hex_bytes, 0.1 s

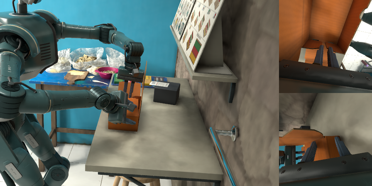R 11 523 1169, 56 53 64, -2 77 -63, 54. L -15 533 1398, -9 100 -1, -100 -9 4, 13. Base. Camera 603, 2 35 94, 100 -7 0

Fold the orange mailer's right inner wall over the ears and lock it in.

7D87DD82A7B180F7E99C3800800800800800800DFC800800800
